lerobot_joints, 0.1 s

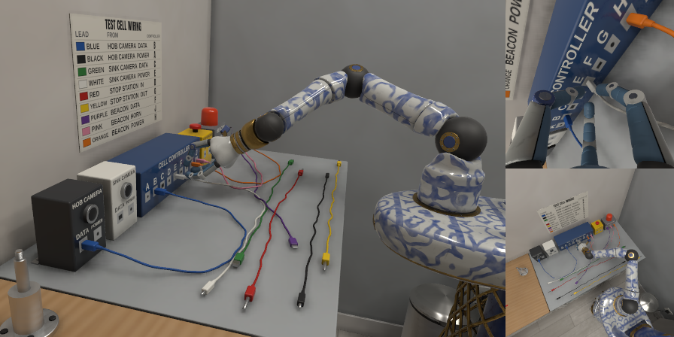R joints 38 71 71 103 43 -51 92, 729 81 73, 83 4 -56, -56 -1 -83, 23, tips 0 -17 145, 18 9 146, -18 10 146. Torso joints 524. Base. Camera 313 1050 433, 23 -92 -32, -96 -26 7
{"j1.pos": 38.2, "j2.pos": 70.8, "j3.pos": 71.5, "j4.pos": 103.4, "j5.pos": 42.6, "j6.pos": -50.6, "j7.pos": 91.9, "grip.pos": 16, "thumb_x.pos": 0.0, "thumb_y.pos": -17.2, "thumb_z.pos": 144.8, "index_x.pos": 18.3, "index_y.pos": 9.0, "index_z.pos": 146.0, "middle_x.pos": -18.3, "middle_y.pos": 9.5, "middle_z.pos": 145.7, "t1.pos": 523.8, "forward.pos": 0.0, "left.pos": 0.0, "turn_left.pos": 0.0}

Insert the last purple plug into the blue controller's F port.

{"j1.pos": 39.3, "j2.pos": 69.6, "j3.pos": 72.1, "j4.pos": 105.7, "j5.pos": 43.2, "j6.pos": -51.4, "j7.pos": 92.5, "grip.pos": 19, "thumb_x.pos": 0.0, "thumb_y.pos": -21.2, "thumb_z.pos": 146.8, "index_x.pos": 19.5, "index_y.pos": 9.8, "index_z.pos": 146.5, "middle_x.pos": -19.6, "middle_y.pos": 10.7, "middle_z.pos": 146.3, "t1.pos": 523.7, "forward.pos": 0.0, "left.pos": 0.0, "turn_left.pos": 0.0}
